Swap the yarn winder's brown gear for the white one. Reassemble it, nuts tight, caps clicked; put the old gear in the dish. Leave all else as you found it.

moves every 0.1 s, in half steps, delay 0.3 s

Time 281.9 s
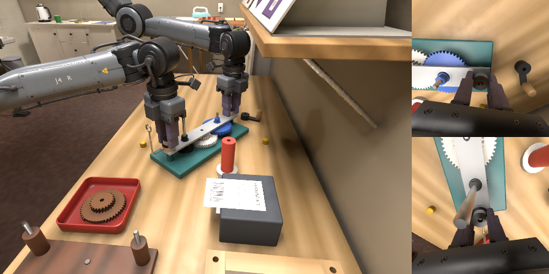C533 R473583372500600500569500428027e396537338 L518587421500600500583500555029e440520456

R500500498500458500500
R500500500500426500500
R500500502500414500500
R500500502500410500500
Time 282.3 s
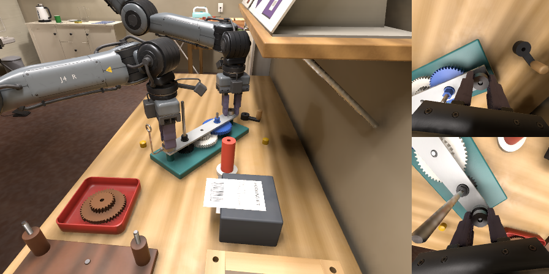C533 R473583372500600500540500409037e399536337 L518587421500600499598500521028e444517458

R500500502500410500500
R500500500500412500500
R500500500500412500500
R500500500500418500483
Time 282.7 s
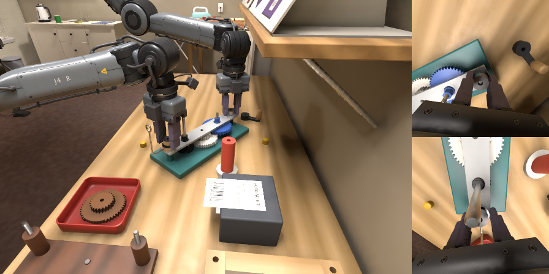C533 R473583372500600500586500449037e394537339 L518587421500600499598500520028e444517458

R500500502502452500500
R502500500502490500500
R500500500500508500500
R500500500500516500500
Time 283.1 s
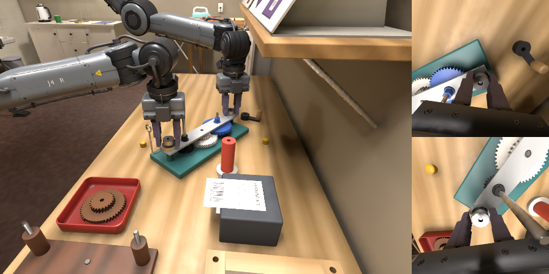C533 R473583372500600500599500513037e391538341 L518587421500600499598500520028e444517458

R500500500500544500500
R500500500500572500500
R500500500500584500500
R500500500500586500500
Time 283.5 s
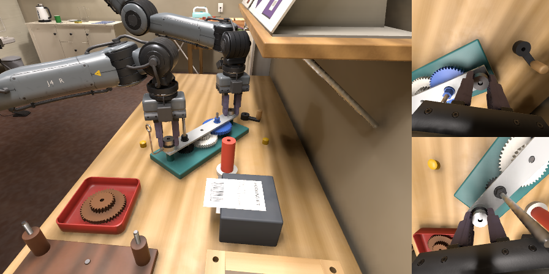C533 R473583372500600500599500515028e390538342 L518587421500600499598500520028e444517458

R500500500500586500500
R500500500500588502500
R500500500500586502500
R502500500500580500510
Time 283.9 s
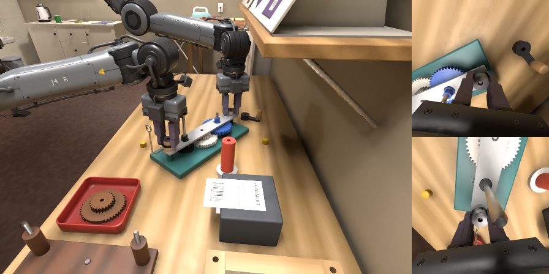C533 R473583372500600501589500455028e394538339 L518587421500600499598500520028e444517458

R502500500500546500509
R502500500500504500500
R502500498500458500500
R500500498500424500500
